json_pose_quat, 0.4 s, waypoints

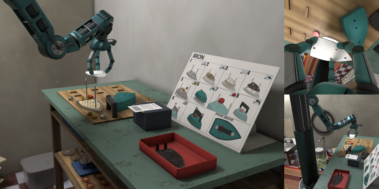R 444 262 163, 0 0 -100, 12 -99 0, 75, tips 0 -54 153, 22 13 152, -50 29 152. Base. Camera 238 -1181 440, 26 93 -26, 96 -27 1
{"arm": {"position": [0.444, 0.262, 0.163], "rotation": [0.002, -0.998, -0.058, -0.001], "gripper": 0.075, "thumb": [0.000, -0.054, 0.153], "index": [0.022, 0.013, 0.152], "middle": [-0.050, 0.029, 0.152]}, "base": [0.000, 0.000, 0.000]}

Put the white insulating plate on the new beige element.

{"arm": {"position": [0.414, 0.219, 0.179], "rotation": [0.000, -0.998, -0.058, 0.003], "gripper": 0.060, "thumb": [0.000, -0.048, 0.152], "index": [0.012, 0.007, 0.148], "middle": [-0.042, 0.024, 0.152]}}
